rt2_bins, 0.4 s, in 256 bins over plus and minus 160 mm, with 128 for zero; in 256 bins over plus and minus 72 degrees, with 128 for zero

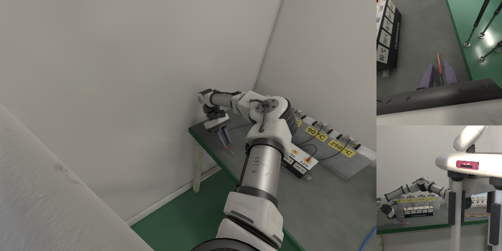R 720 167 32, -27 -67 -69, -93 37 0, 24. Base. Camera 238 46 578, 60 41 -69, 56 -83 0

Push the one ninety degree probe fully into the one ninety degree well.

0 128 128 116 128 128 128 199 128 128 128
